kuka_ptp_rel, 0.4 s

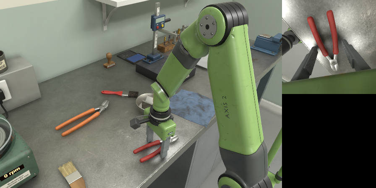R joints 15 23 131 -8 31 81, 288 -77 9, 0 0 -100, 97 -24 0, 70. Camera -26 359 603, 55 -61 -58, -72 -69 4

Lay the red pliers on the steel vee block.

PTP_REL {A1 -0.35, A2 0.23, A3 -0.09, A4 -0.59, A5 0.12, A6 0.87}
GRIP(11.7)
